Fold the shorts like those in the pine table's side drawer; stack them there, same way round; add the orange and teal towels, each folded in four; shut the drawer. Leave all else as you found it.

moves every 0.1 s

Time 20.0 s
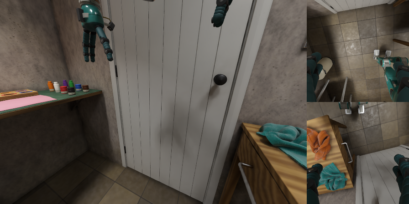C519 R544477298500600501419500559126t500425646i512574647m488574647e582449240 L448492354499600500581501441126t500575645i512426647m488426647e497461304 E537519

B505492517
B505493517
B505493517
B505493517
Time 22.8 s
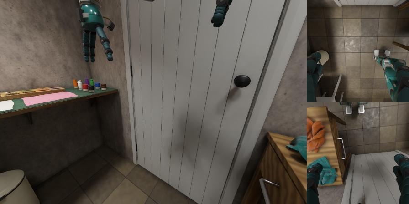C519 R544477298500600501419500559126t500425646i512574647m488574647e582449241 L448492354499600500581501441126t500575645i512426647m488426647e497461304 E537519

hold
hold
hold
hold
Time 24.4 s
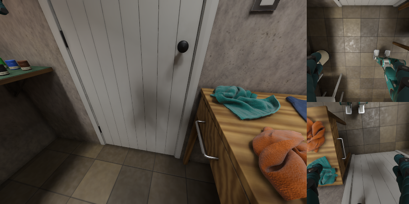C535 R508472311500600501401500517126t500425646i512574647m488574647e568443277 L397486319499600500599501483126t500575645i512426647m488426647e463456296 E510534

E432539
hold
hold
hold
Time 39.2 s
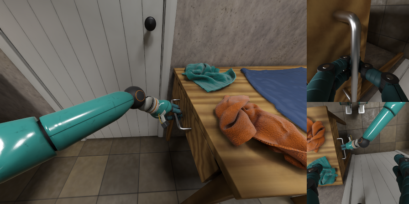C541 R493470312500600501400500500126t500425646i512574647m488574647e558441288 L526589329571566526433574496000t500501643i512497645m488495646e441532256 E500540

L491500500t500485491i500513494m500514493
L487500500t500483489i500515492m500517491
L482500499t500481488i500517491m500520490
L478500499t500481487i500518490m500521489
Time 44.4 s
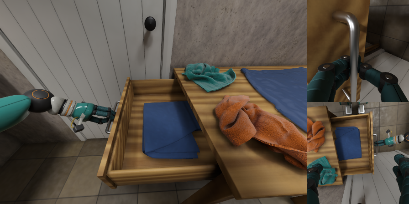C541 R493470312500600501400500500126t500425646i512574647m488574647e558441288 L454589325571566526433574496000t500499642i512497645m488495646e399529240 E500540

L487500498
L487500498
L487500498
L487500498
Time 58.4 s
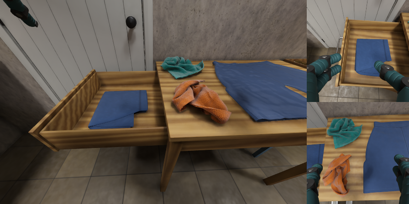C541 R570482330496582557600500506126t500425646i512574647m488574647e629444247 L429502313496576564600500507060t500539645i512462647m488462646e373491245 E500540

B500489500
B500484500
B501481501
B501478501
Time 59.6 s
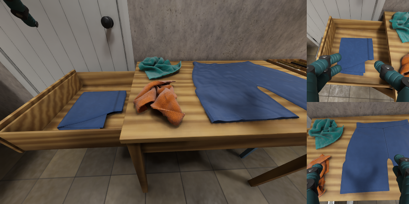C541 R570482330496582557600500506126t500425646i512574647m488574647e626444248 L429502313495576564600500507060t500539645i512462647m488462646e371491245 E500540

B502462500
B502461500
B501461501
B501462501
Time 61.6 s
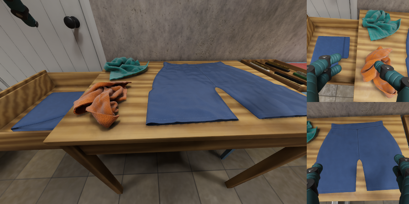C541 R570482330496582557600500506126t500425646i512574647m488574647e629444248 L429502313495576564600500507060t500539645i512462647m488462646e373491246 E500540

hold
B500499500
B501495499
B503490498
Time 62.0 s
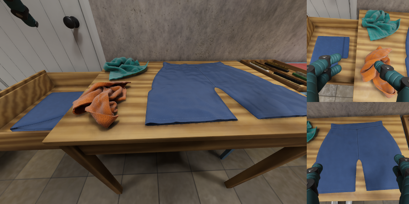C541 R570482330496582557600500506126t500425646i512574647m488574647e628444248 L429502313496576564600500507060t500539645i512462647m488462646e373491246 E500540

B505484497
B506479495
B506474494
B507470494
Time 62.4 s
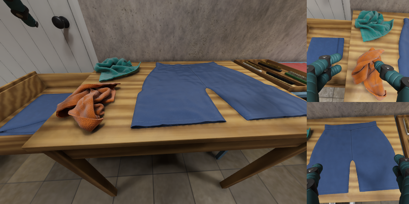C541 R570482330496582557600500506126t500425646i512574647m488574647e629444248 L429502313495576564600500507060t500539645i512462647m488462646e373491245 E500540

B508468494
B509466493
B510464492
B510463492
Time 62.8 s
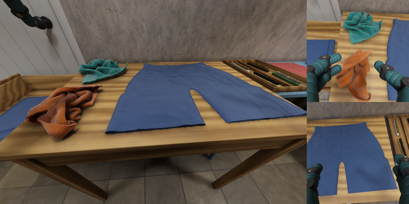C541 R570482330496582557600500506126t500425646i512574647m488574647e626444248 L429502313495576564600500507060t500539645i512462647m488462646e371491245 E500540

B510463493
B509465493
B508467493
B508469493
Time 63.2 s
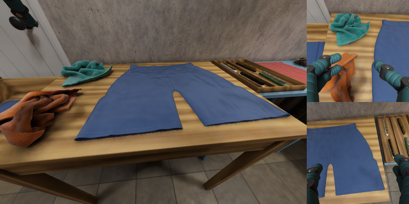C541 R570482330496582557600501506126t500425646i512574647m488574647e627444248 L429502313495576564600500507060t500539645i512462647m488462646e371491245 E500540

B507473494
B506477495
B505482496
B504487498
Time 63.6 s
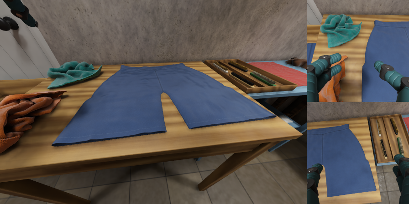C541 R570482330496582557600501506126t500425646i512574647m488574647e627444248 L429502313495576564600500507060t500539645i512462647m488462646e372491245 E500540

B502492499
B502496499
B505495496
B513489491
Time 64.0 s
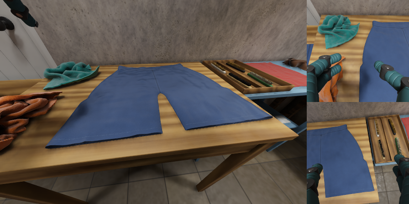C540 R570482330496582557600500506126t500425646i512574647m488574647e628444248 L429502313496576565600500507060t500539645i512462647m488462646e373491245 E500540

B521481485
B528474481
B532469478
B535466476
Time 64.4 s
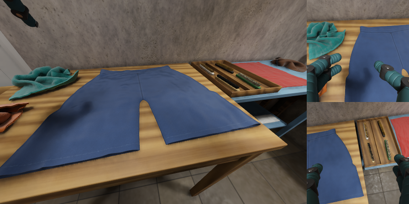C541 R570482330496582557600500506126t500425646i512574647m488574647e626444247 L429502313495576564600500507060t500539645i512462647m488462646e371491242 E500540

B536466475
B535467475
B532470477
B527475481
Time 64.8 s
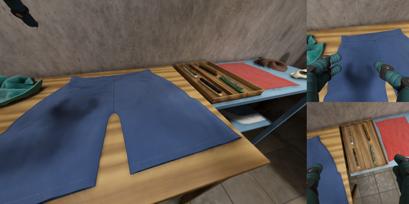C541 R570482330496582557600501506126t500425646i512574647m488574647e626444247 L429502313495577564600500507060t500539645i512462647m488462646e371491243 E500540

B521481486
B513488491
B505495496
hold
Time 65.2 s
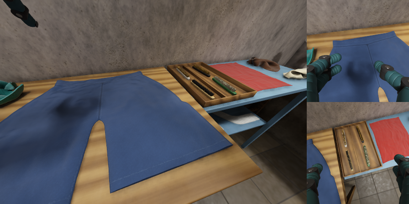C541 R570482330496582557600501506126t500425646i512574647m488574647e628444247 L429502313495577564600500507060t500539645i512462647m488462646e373491245 E500540

hold
hold
hold
hold
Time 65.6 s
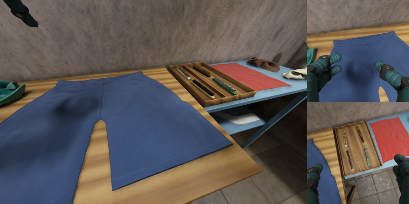C541 R570482330496582557600500506126t500425646i512574647m488574647e628444248 L429502313495576564600500507060t500539645i512462647m488462646e373491245 E500540

hold
hold
hold
hold
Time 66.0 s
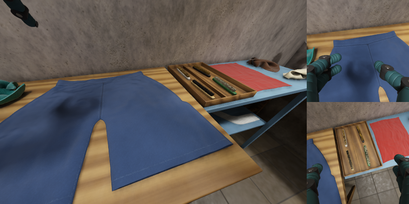C541 R570482330496582557600500506126t500425646i512574647m488574647e628444248 L429502313495576564600500507060t500539645i512462647m488462646e373491246 E500540

R500501500 L500501500
R500509501499500500500e501512506 L500508501499500500500e503513503
R500520502498500500500e503527512 L500519501498500500500e506529509
R500530503498500500500e505538515 L500528501498500500500e506541512
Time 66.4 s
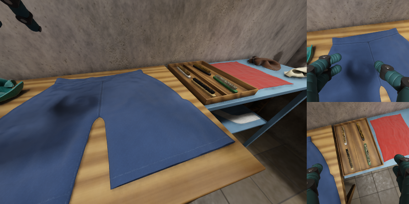C541 R570485331496583555600501506126t500425646i512574647m488574647e629445251 L429504313496578562600500507060t500539645i512462647m488462646e374493247 E500540

R500529502499500500500e506539513 L500528501499500500500e506543512
R500523499e505535509 L500530500499500500500e505540509
R500519498e504531507 L500539500496500500500e503537505
R500516499501500500500e503529506 L500543500494500500500e501533504
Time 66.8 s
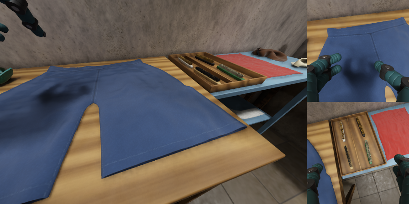C541 R570483332496583555600501506126t500425646i512574647m488574647e631448256 L429507314496581558600500507060t500539645i512462647m488462646e376498251 E500540

R500515500e503528506 L500542500494500500500e500530503
R500515500501500500500e502528506 L500540499495500500500e500529502
R500515499e502529505 L500540499495500500500e500529501
R500513498502500500500e501529506 L500535498496500500500e500527502
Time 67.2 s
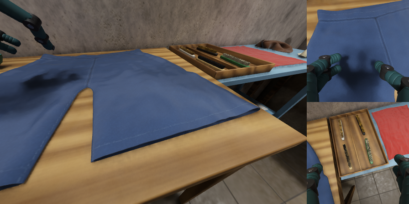C541 R570478333496583556600501506126t500425646i512574647m488574647e632449260 L429513315496586552600501506060t500539645i512462647m488462646e376500254 E500540

R500507499e500526507 L500523499497500500500e500521506
R500500499e499515506
Re499506504 L500501500
hold
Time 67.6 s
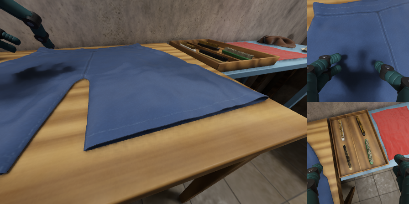C541 R570473333496582557600501506126t500425646i512574647m488574647e632451263 L429512316496586551600501506060t500539645i512462647m488462646e376500256 E500540

hold
hold
R498504497499499499500t500506500i500494500m500494500 L503500505t500494500i500506500m500506501e501495506
R495506493498499499500t500512500i500488500m500488500 L508498510499499500500t500491500i500508500m500508501e503491515
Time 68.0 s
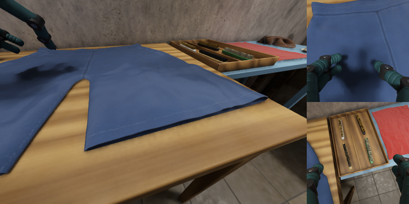C541 R569475333496583556600500507124t500429646i512570647m488570647e632452263 L430513317496586550600501507054t500536646i512465647m488464647e376500256 E500540

R492509490496498499500t500511500i500489500m500489500 L512496516t500492499i500506499m500506500e505487523
R490511487494497499500t500509499i500490499m500490499 L515495520499498500500t500498500i500503500e507484527
R489512485493497499500t500507500i500489500m500489500 L517495522498498499500t500496500i500505500m500506500e510484529
R488512485494497499500t500506500i500489500m500489500 L517494522498499499500m500505500e513488527
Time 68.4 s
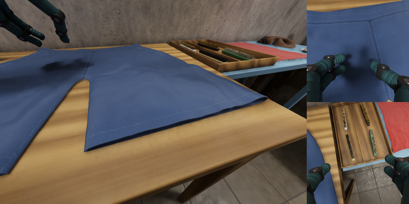C541 R565479326495587549599499511097t500441646i512555647m488555647e631453265 L437510325495588548600501509042t500530645i512471647m488471647e379494268 E500540

R488513485494497499500t500506500i500488500m500488500 L517495521498499499500t500495499i500504499m500504499e514490525
R489511485494497499500t500507500i500489500m500489500 L517495522t500485496i500512497m500511497e513487524
R489511485493497499500t500507500i500489500m500489500 L517495522499498499500t500496499i500504499m500504499e515490523
R488512485493497499500t500508500i500488500m500488500 L517495522498498499500t500503501i500498501m500498501
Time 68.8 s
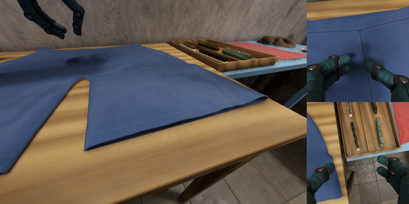C541 R560484320495591541599499516075t500449646i512541647m488541647e629455269 L444508335495589546599500512025t500521643i512478645m488478645e385489279 E500540

R488512485494497499500t500509500i500488500m500488500 L517494522498499499500i500495502
R489512485494497499500t500509500i500488500m500488500 L517495522499499499500
R489512485494497499500t500509500i500495500m500495500 L517495522499498499500t500502501
R488512485493497499500t500510500i500494500m500494500 L517496522
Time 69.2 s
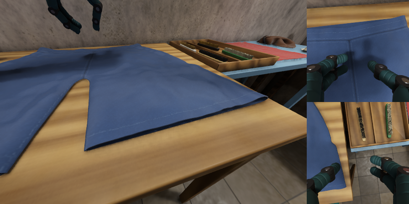C541 R555489313495594532598498520053t500460646i512530647m488530647e627458273 L451506345495590543599499514036t500527645i512474647m488474646e395488288 E500540

R488511485493498499500t500512500 L517497522499499499500
R488511485494497499500t500505500i500499500m500499500 L517499521498499499500
R488512485494497499500t500507498i500492498m500492498e495500508 L518501521498499500500
R489512485494497499500t500504500i500499500m500499500e496495506 L518504521498499500500
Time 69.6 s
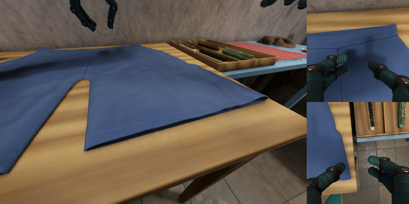C541 R550494306496597523597499524037t500470645i512525646m488525646e623459278 L459506354494591540599499515036t500527646i512474647m488474646e404486294 E500540

R489512486494497499500t500507499i500495499m500495499e494499508 L518506520498499500500
R489513486493497499500t500513497i500492498m500492498 L518508520498499500500
R491515487493498499500t500501500i500502500m500502500 L518509520498499500500
R492516488494498499500 L518508520498499499500
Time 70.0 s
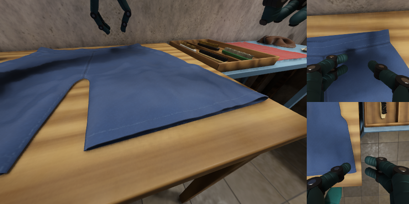C541 R546500300497599514596499528028t500477644i512522646m488522646e620461281 L467509362494593537599500517036t500527646i512474647m488474646e414485299 E500540

R492517489495499499500t500494502 L518508520498499499500
R493518490496500499500 L518509520498499500500
R494519492496500499500 L518509520498499500500
R495520492495500499500 L519509520498499500500
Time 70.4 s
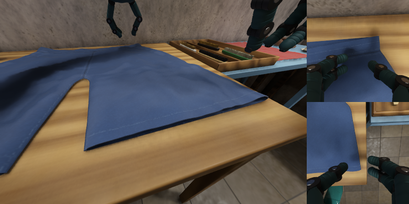C541 R543508296499600507596499529036t500473646i512526646m488526646e617466284 L474513371494594533598500519036t500527646i512474647m488474646e425483303 E500540

R495521493495500499500 L519508520498499500500
R496520493495500499500 L518508519
R496516494497500499500 L514506516499499499500
R497512495498500499500 L510505512
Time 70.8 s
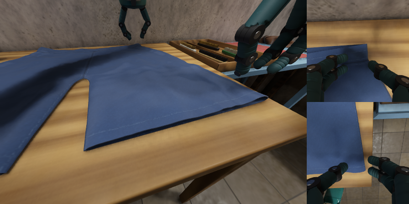C541 R541516293500600501596499529036t500473646i512526646m488526646e615471286 L481516379494595530598500520036t500527646i512474647m488474646e437479306 E500540

L505502506
L502501502500500500500
R500500500
hold
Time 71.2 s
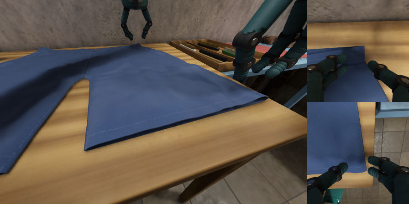C541 R541517292501600501596499529036t500473646i512526646m488526646e614472286 L482517380494595530598500520036t500527646i512474647m488474646e440478306 E500540

R500501500 L500501500
R500506500 L499505500500500501500e500498501
R500511500 L499510501500500502500
R500514500 L500512503499500502500
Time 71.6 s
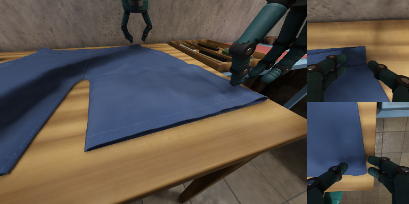C541 R541520292501600501596499529036t500473646i512526646m488526646e614474286 L482520380492595530598502520036t500527646i512474647m488474646e440478306 E500540

R500514500 L501514503499500502500
R500514500 L500513502500500503500
R500513500 L499512502
R500508500 L500507501499500501500
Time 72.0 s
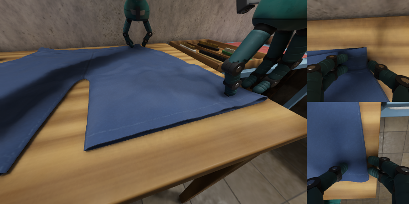C541 R541525292500600501596499529035t500474645i512526646m488526646e615477285 L482525381489595529598505520036t500527646i512474647m488474646e442480306 E500540

hold
hold
L500501501
hold
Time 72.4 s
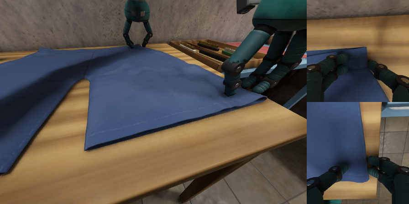C541 R541525292500600501596500529035t500474645i512526646m488526646e615477284 L482525381489595528598505520036t500527646i512474647m488474646e443479306 E500540

Rt500498501
hold
L500501501
R501502500t500497501 L500502501
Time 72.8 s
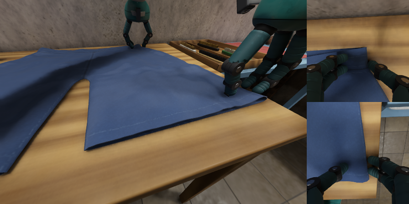C541 R541525292500600501596500529035t500474645i512526646m488526646e615477284 L482525381489595528598505520036t500527646i512474647m488474646e443479306 E500540

L500503501
L499503501
L499503501
Lm500501501
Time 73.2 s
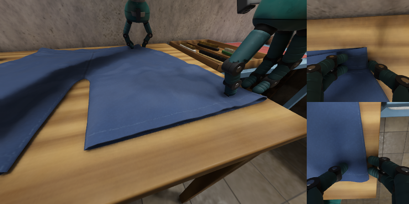C541 R541525292500600501596500529035t500473645i512526646m488526646e615477284 L482526381489595528598506520036t500527646i512474647m488474646e443479306 E500540

Rt500497501
L500503501m500500501
hold
R500502500499500500500
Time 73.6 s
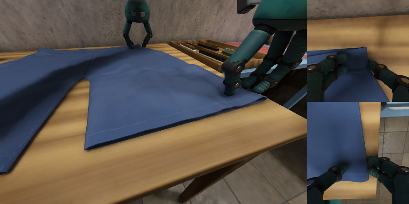C541 R541525292500600501596500529036t500473645i512526646m488526646e615477284 L482526381489595528598506520036t500527646i512474647m488474646e444479306 E500540

hold
hold
R500502500500500499500t500502501i500497501m500497501 Lt500495500i500505500m500504501
Rt500504500i500496500m500496500 Lm500505500
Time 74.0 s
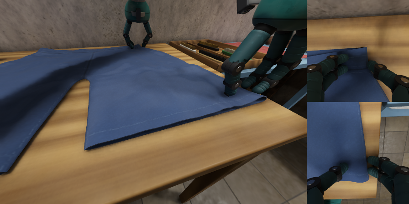C541 R541525292500600500596500529033t500474646i512525647m488525647e615477284 L482526381488595528598506520032t500525646i512476647m488475647e444479306 E500540

Rt500505500i500495500m500495500 Lt500495500i500505500
Rt500505500i500495500m500495500 L500504502t500495500i500505500m500506500
R502502501t500505500i500495500m500495500 Lt500495500i500505500
Rt500505500i500495500m500495500 Lt500495500i500506500m500501500
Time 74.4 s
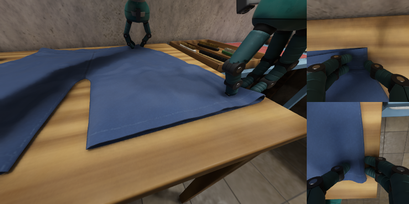C541 R541525292500600500596500529025t500478646i512519647m488520647e615477284 L481526381488595528598506520022t500519646i512482647m488476647e444479306 E500540

Rt500501500i500495500m500495500 L501503501t500495500i500506500m500499500
Ri500495500m500495500 Lt500495500i500506500
Ri500495500m500495500 Lt500495500i500506500
Ri500494500m500494500 L500504501t500494500i500506500
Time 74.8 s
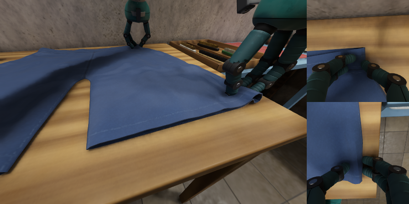C541 R541525292500600500596500529021t500477646i512515647m488514647e615477284 L482526381489595528598506520014t500513646i512489647m488475647e444479306 E500540

Ri500494500m500494500 Lt500494500i500506500
Ri500493499m500494499 Lt500494500i500506500
Ri500492499m500493499 Lt500494499i500506499
Ri500492499 Lt500494499i500506499
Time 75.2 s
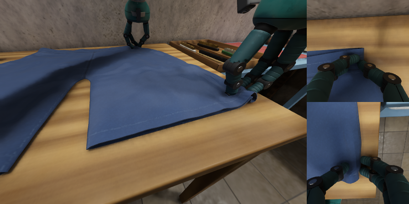C541 R541525293500600501596500529017t500476646i512512648m488509647e615477284 L482526381489595528598506520005t500507646i512496647m488475646e444479306 E500540

R500502500i500492499m500494500 Lt500494499
Ri500492499m500495500 Lt500496498i500503498m500503499
Ri500492499m500495500 Lt500486492i500512494m500512497
Ri500493499m500495499 Lt500477486i500519490m500520494
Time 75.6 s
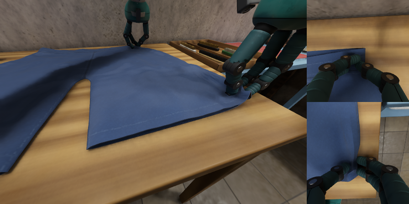C541 R541525292500600500596500529010t500477646i512505647m488503647e615477284 L481526381488595528598506520000t500501644i512498646m488477645e444479306 E500540

Rt500508498i500494498m500495498 Lt500476484i500521488m500522493
Rt500518493i500488493m500489494 Lt500481487m500516495
R501502500t500527488i500482490m500482490 Lt500483489i500521489m500510497
Rt500525488i500483490m500482489 L500502500
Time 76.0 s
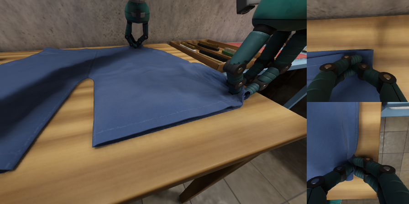C541 R541525292500600500596500529000t500483644i512499645m488499645e615477284 L482526381489595528598506520000t500496641i512499646m488489642e444479306 E500540

R501502500 L500503501
Li500521489m500509497
R501502500 Lt500482488
hold
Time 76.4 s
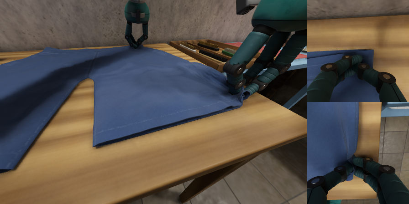C541 R541526292500600500596500529000t500484644i512499645m488499645e615477284 L481526381489595528598505520000t500495642i512500646m488490642e444480306 E500540

hold
R501503500 L501504501m500509497
hold
R501502500
